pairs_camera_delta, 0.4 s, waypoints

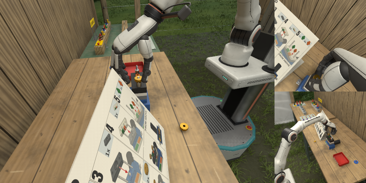R -12 -52 492, 7 78 62, -98 17 -10, 38, tips 37 33 178, 30 92 178, 6 92 177, -18 94 172, -39 96 155. Camera 439, -6 -78 -63

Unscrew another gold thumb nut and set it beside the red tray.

position x=-8 y=-13 z=+19 rotation rx=+0.0 ry=-0.2 rz=+0.4 grip=-8 thumb thumb_x=-17 thumb_y=+9 thumb_z=-2 index index_x=+0 index_y=+0 index_z=+0 middle middle_x=+0 middle_y=+1 middle_z=+0 ring ring_x=+0 ring_y=+0 ring_z=+1 little little_x=+0 little_y=+0 little_z=+0
